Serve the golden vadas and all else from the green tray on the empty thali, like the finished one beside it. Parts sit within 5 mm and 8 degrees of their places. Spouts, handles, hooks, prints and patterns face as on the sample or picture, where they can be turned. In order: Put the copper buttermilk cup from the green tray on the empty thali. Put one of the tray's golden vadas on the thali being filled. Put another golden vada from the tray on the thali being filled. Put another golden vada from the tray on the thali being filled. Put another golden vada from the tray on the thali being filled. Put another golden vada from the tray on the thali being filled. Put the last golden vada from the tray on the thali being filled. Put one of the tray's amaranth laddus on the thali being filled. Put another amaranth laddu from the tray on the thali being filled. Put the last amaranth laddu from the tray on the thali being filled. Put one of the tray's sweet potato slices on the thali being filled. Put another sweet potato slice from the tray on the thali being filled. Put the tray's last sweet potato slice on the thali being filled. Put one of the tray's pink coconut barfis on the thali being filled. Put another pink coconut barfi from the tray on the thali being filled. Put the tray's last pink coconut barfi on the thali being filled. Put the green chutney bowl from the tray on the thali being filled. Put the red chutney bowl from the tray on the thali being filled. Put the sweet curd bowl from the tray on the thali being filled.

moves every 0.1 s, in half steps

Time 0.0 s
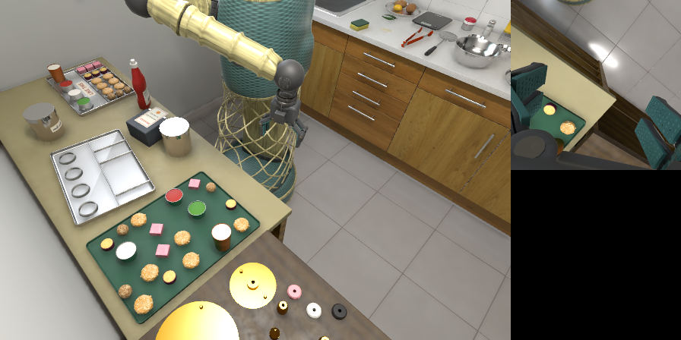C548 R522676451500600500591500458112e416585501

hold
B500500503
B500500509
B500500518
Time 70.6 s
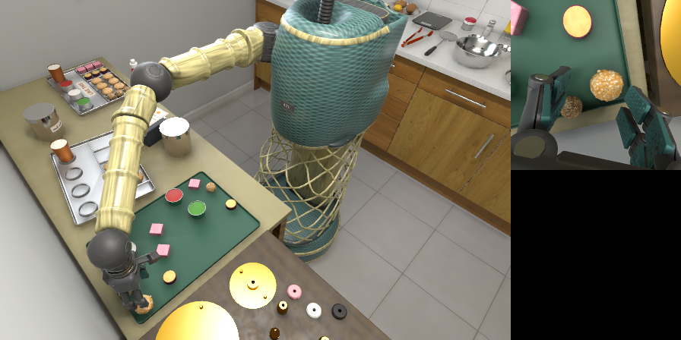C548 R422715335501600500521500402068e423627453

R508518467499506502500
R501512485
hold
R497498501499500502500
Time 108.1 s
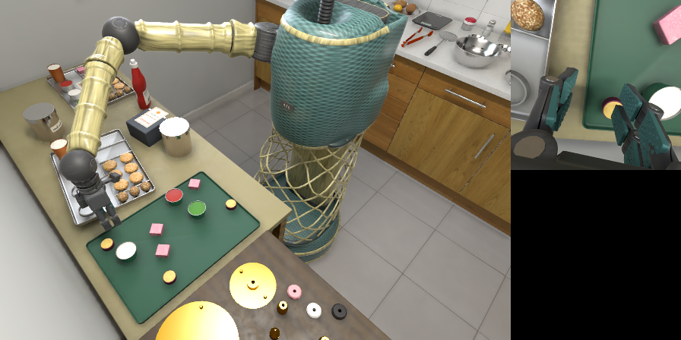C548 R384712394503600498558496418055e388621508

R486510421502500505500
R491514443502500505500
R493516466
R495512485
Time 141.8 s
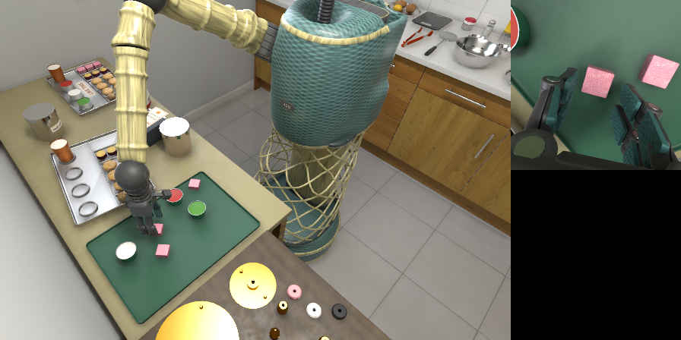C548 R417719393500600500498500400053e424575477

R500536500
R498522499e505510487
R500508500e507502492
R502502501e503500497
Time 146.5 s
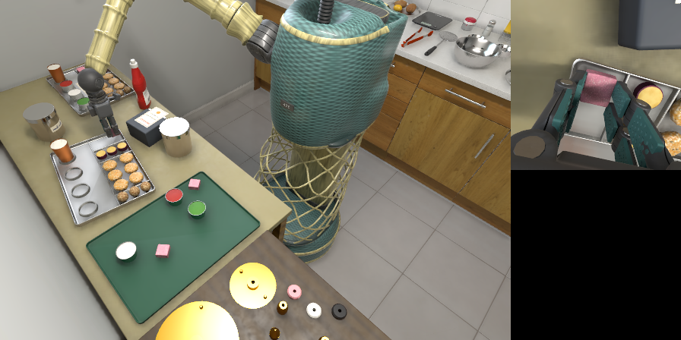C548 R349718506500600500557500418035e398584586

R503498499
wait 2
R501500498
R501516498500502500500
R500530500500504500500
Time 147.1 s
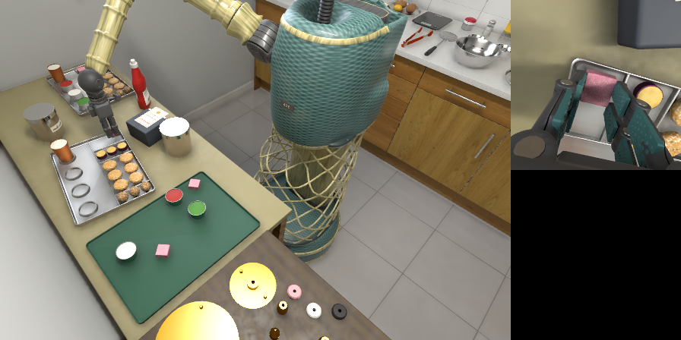C548 R349720506500600500557500418035e397585585

R502530501
R501518498500502500507
R503506499
hold
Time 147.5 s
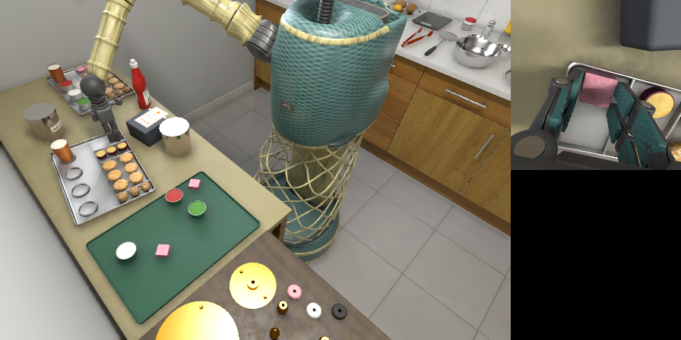C548 R349725506500600500556500417042e396587583

hold
hold
hold
R501490498e503492497
R501480498e506488502
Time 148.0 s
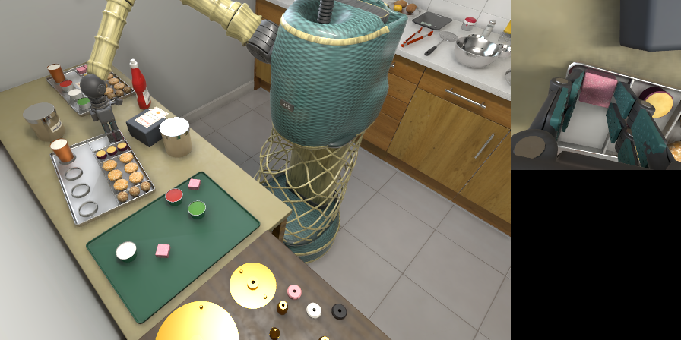C548 R349724506500600500556500417042e396586583

R503468499e509486510
R504460495e512482509
R512456462500502500500e508474479
R523460425500506500512e501470445
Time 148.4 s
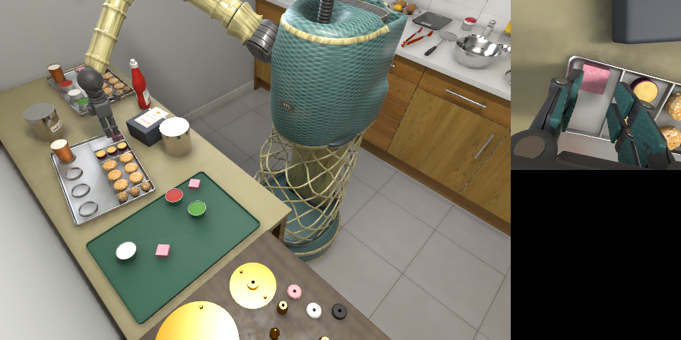C548 R350716503500600499555500416042e398582583

R532474401502510501500e497470420
R537486399502512501500e494478411
R543492401500512500500e496482411
R544496403498512499500e500484413
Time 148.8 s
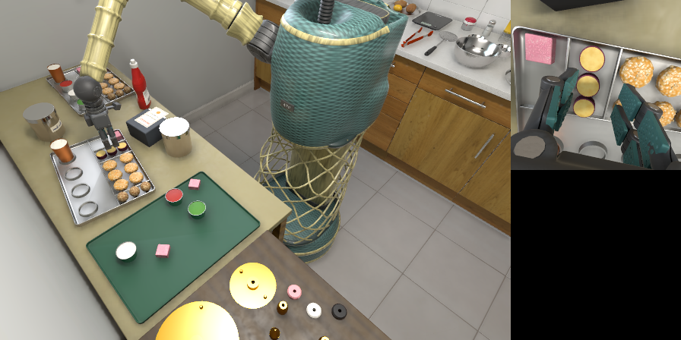C548 R357712484500600501549501413054e397576564

R546500404498514499500e503484410
R549500401498512499500e506486408
R554498403498512499500e509488410
R558498404498512499500e513488411
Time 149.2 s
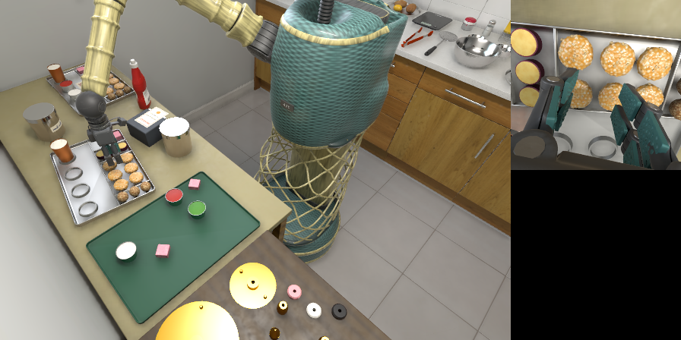C548 R369712459500600500539500408054e399573543

R557498408500512500500e516490414
R559500409500512500500e519492413
R558498410498512499500e524492417
R560498411498512499500
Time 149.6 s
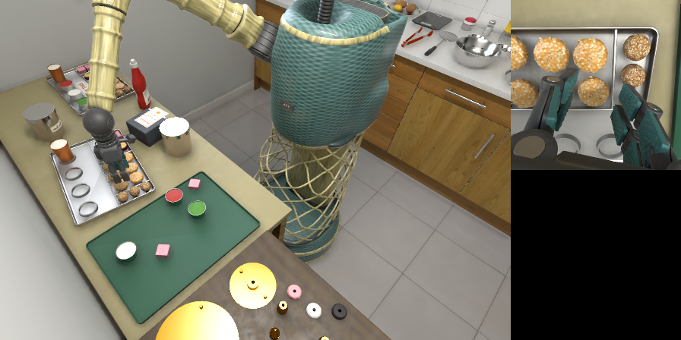C548 R380712442500600501531501405054e403571523

R562498412500512500500
R564500412500512500500e532496418
R564500412498512499500e536494417
R564498412498512499500
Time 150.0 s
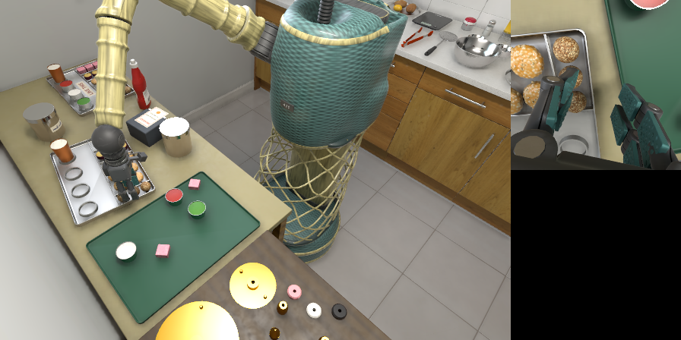C548 R393712422500600501522501402054e411570504

R563498414500514500500
R561500414499514502500e543504424
R564500412497512501500e545506423
R564500411498512499500e544510427
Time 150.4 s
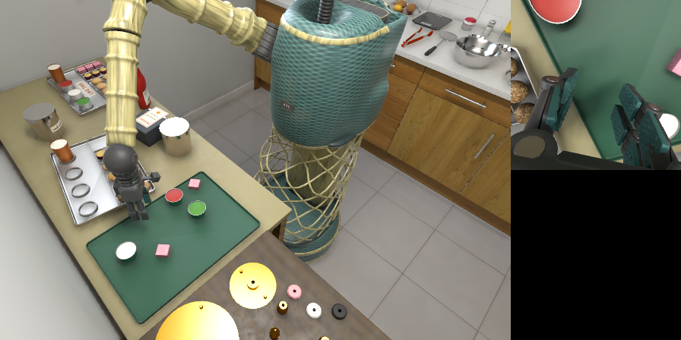C548 R409712400499600500511500401054e419571487

R562500412500512500500e543516428
R559504413500512500500e540524431
R553508419498512499500e521534448
R545510429498512499500e511536457
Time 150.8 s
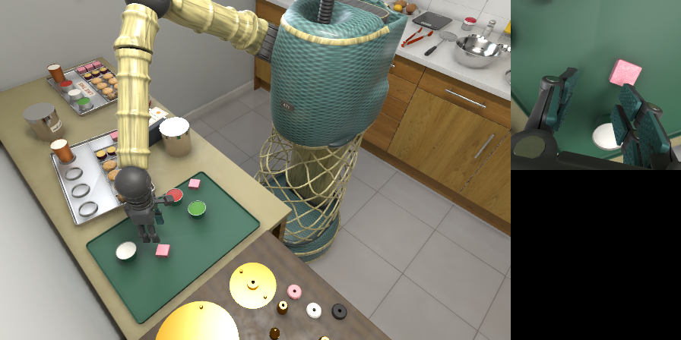C548 R422713381500600501501501400054e427577472

R528514453498510499500
R517516470498506499500
R510510484
hold
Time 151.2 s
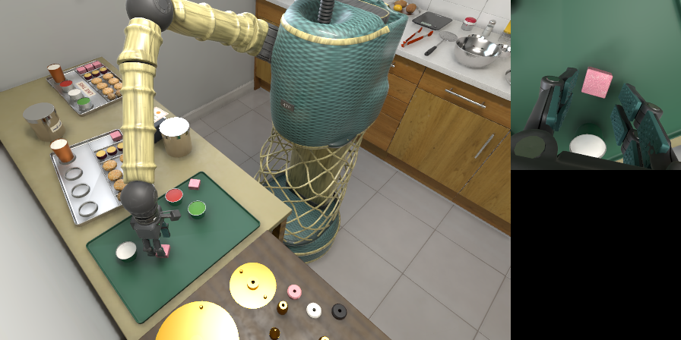C548 R427716373500600500496500400054e429582466

hold
hold
hold
hold
R497500501
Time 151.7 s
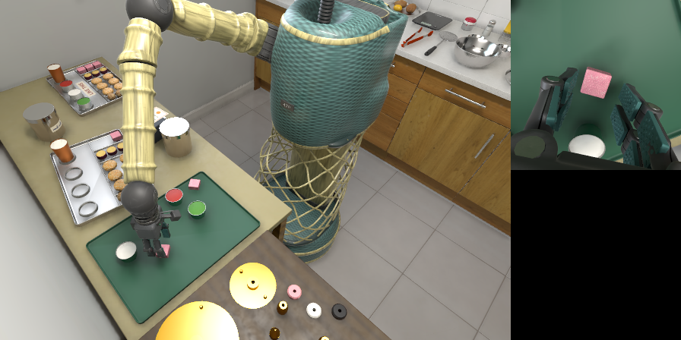C548 R427716373500600500496500400054e429582467

R497500503
hold
hold
hold
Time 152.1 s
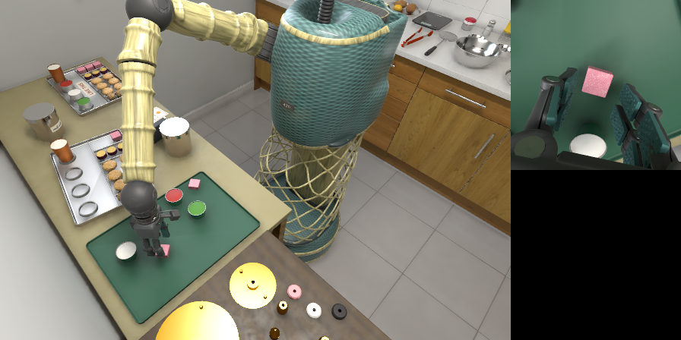C548 R426716374500600500496500400054e429582467

R500524500
R503548499
R503546499502502501500
R501524498e509510486
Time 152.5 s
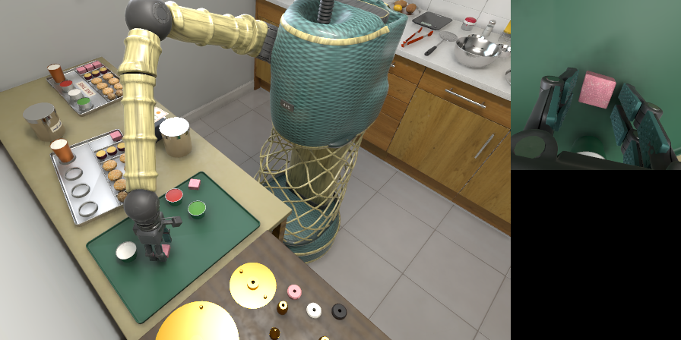C548 R427724374500600501496501400054e428586464

R500508500499500502500
hold
hold
R500500500500500500481
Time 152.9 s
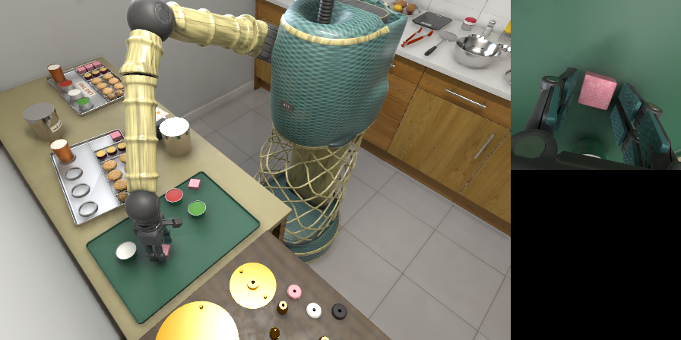C548 R426725374499600500496500400054e429587463

hold
R502498501
hold
hold
hold
